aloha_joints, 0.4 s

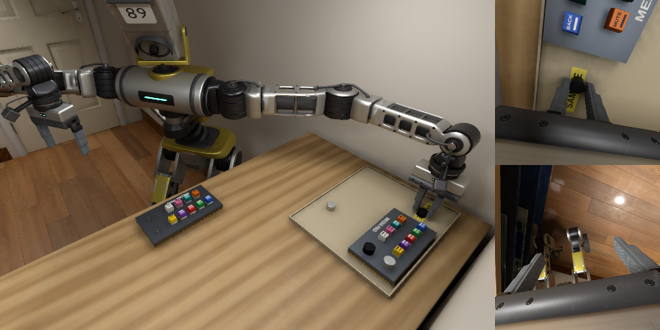R joints 101 52 -74 129 -68 105 -99, 306 -175 138, 0 0 -100, 0 -100 0, 110. L joints 81 104 -82 45 -88 91 -90, 128 772 31, 0 0 -100, -51 -86 0, 25. Torso joints 269. Base. Camera 775 509 563, -76 -26 -59, -32 95 0
[1.407, 1.823, -1.428, 0.790, -1.529, 1.588, -1.563, 0.23, 1.769, 0.909, -1.288, 2.250, -1.188, 1.824, -1.732, 1.00, 0.269, 0.000, 0.000, 0.000]

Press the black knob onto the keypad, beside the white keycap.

[1.409, 1.822, -1.452, 0.789, -1.513, 1.571, -1.564, 0.00, 1.769, 0.909, -1.289, 2.250, -1.188, 1.824, -1.732, 1.00, 0.269, 0.000, 0.000, 0.000]
